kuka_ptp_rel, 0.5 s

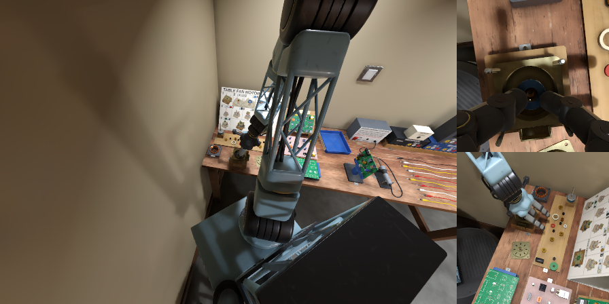R joints 40 21 7 141 48 19 -28, 462 -174 97, 23 19 -95, 63 -78 0, 12, tips 0 -18 176, 30 98 176, 0 17 178, -30 103 173. Torso joints 472. Base. Camera 5 167 836, 53 -29 -80, -49 -87 0

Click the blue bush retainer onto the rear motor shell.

PTP_REL {A1 1.17, A2 1.21, A3 1.29, A4 0.20, A5 1.62, A6 -1.32, A7 -1.93}
GRIP(0.0)
